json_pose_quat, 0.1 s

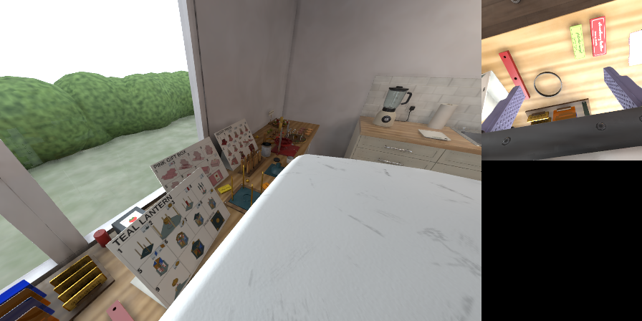R 473 198 316, 0 0 -100, 0 100 0, 110. Base. Head -57 31. Camera 218 -75 685, 46 -72 -52, -84 -54 0
{"arm": {"position": [0.473, 0.198, 0.316], "rotation": [0.000, 0.000, -1.000, 0.000], "gripper": 0.110}, "base": [0.000, 0.000, 0.000], "head": [-0.999, 0.549]}

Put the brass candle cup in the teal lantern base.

{"base": [0.002, -0.027, 0.000]}
